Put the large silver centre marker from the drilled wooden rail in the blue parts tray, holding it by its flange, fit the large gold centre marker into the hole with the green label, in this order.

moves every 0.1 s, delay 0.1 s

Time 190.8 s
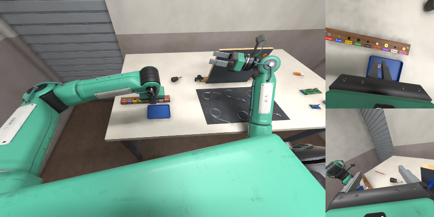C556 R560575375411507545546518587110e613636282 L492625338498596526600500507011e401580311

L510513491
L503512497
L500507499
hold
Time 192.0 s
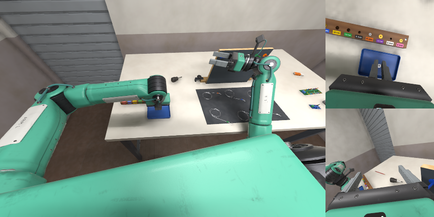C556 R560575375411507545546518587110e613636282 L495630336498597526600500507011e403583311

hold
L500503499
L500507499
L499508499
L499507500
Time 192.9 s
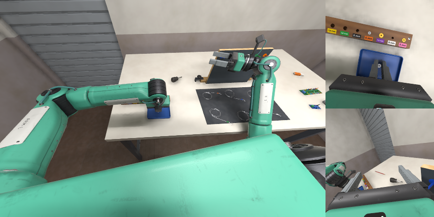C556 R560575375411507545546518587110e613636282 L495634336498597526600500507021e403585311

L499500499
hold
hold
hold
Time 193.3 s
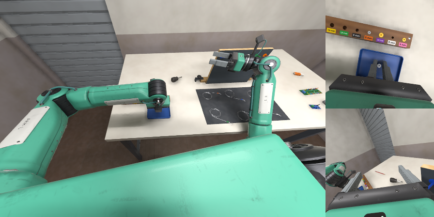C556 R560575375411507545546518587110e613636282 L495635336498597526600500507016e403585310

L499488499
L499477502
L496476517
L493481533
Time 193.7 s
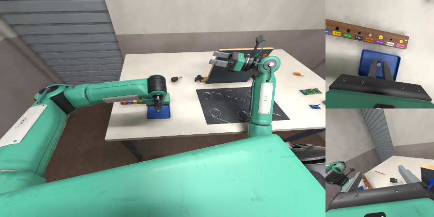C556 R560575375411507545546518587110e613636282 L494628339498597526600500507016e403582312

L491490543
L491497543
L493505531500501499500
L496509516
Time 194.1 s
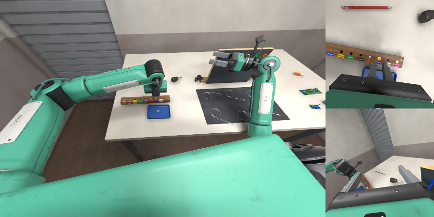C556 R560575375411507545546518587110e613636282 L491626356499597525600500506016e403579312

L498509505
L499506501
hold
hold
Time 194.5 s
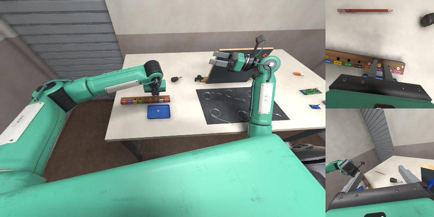C556 R560575375411507545546518587110e613636282 L491629358499597526600499506016e403580312

hold
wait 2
L500502498
L500505498
L499507499
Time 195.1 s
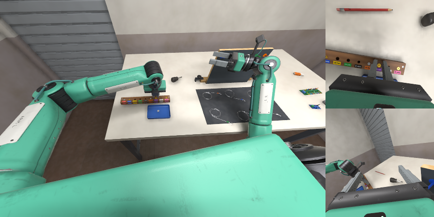C556 R560575375411507545546518587110e613636282 L491631357499597526600499506016e403581312

L499505499
L499503499
hold
hold
L499503499500499500484
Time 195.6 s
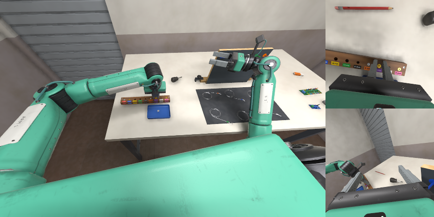C556 R560575375411507545546518587110e613636282 L491632358499597526600499506016e403582312

hold
L500503499500500500500
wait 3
L500501499
L500499499
L500498499
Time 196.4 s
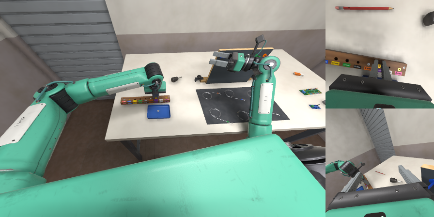C556 R560575375411507545546518587110e613636282 L491632358499597526600500506011e403582312

L500497499
L500496499
L500496499
L500495499
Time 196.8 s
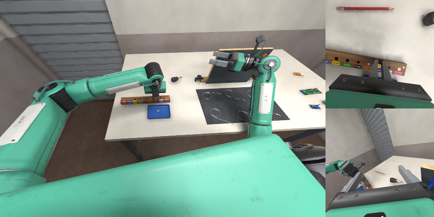C556 R560575375411507545546518587110e613636282 L491631358498597526600500506011e403581312

L499494499
L498490498
L493486498
L482488498
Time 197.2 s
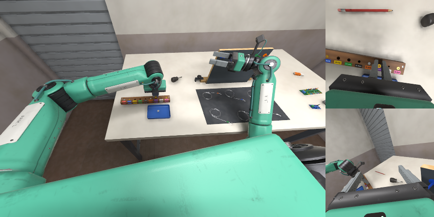C556 R560575375411507545546518587110e613636282 L490628357499597526600500506011e402579312

L470493497
L462496497
L460498497
L465501496
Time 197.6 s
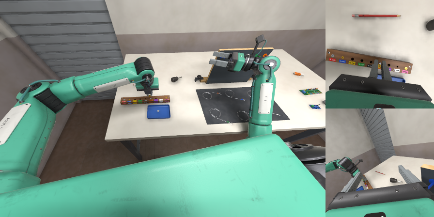C556 R560575375411507545546518587110e613636282 L477625357499597526600500506011e390578306

L473502497
L483504498
L491506498
L496506499
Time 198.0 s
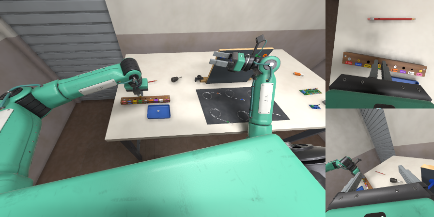C556 R560575375411507545546518587110e613636282 L468627356499597526600500506011e383579302

L498504499
hold
L500500499
hold
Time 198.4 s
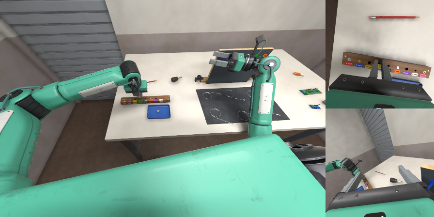C556 R560575375411507545546518587110e613636282 L467628356499597526600500506011e383580302

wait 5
L499499499
hold
hold
L499500499
L499502500
L499503500
L500502499
L500502498
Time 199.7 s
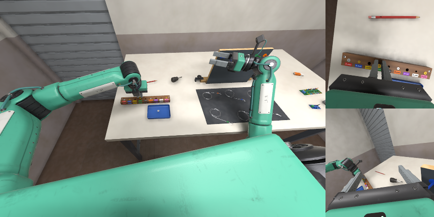C556 R560575375411507545546518587110e613636282 L467629356499597526600500506011e383580302

L500502499
L499501499
hold
hold
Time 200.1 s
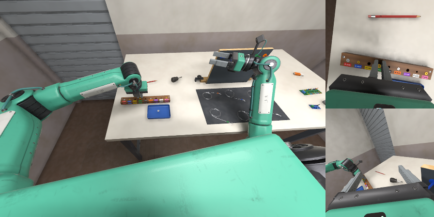C556 R560575375411507545546518587110e613636282 L467630356499597526600500506011e383581302

hold
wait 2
L499501499
hold
L499502499
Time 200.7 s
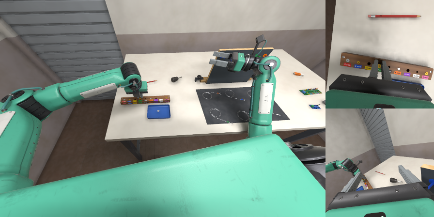C556 R560575375411507545546518587110e613636282 L467631356499597526600500506011e383581301

L500502499
L500502499
hold
hold
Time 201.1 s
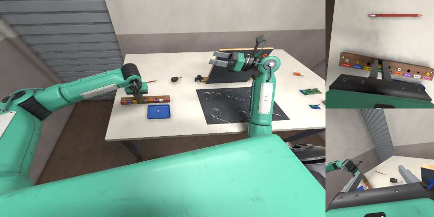C556 R560575375411507545546518587110e613636282 L467632356499597526600500506011e383581302

L499500499500500500510
hold
hold
hold
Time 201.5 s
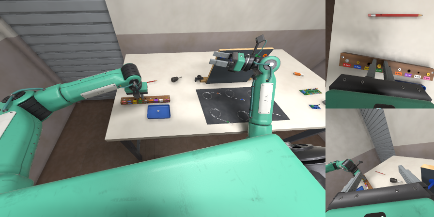C556 R560575375411507545546518587110e613636282 L467632356498597526600500506020e383581302

L500499499
L500493499
L500484498
L499472496502500499500
L498464494505500499513e492482499
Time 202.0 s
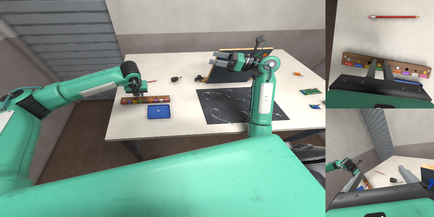C556 R560575375411507545546518587110e613636282 L467625356499596527600499506021e383578302

L497463491509500498500e487482495
L498466490512500497516
L498473492514500497500
L499482496515500497513
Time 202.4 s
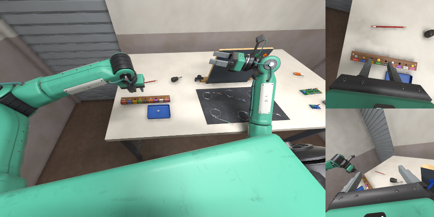C556 R560575375411507545546518587110e613636282 L466611353502591542600495506046e377572299

L499490499514500497500
L499494500511500498500
L499496499506500499500
L500498499
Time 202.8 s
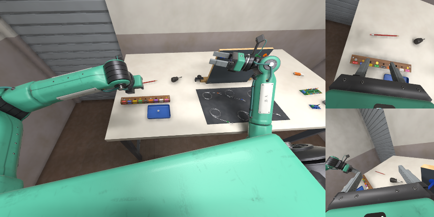C556 R560575375411507545546518587110e613636282 L466608353505583556599491505059e374573296

hold
hold
hold
hold
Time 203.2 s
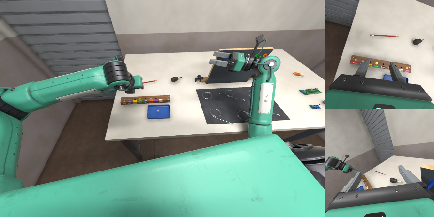C556 R560575375411507545546518587110e613636282 L466608353505583556599490505059e374573296

hold
hold
hold
hold
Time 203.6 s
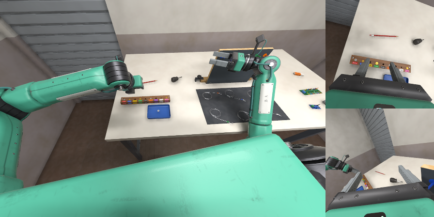C556 R560575375411507545546518587110e613636282 L466608353505583556599491505059e374573296

done
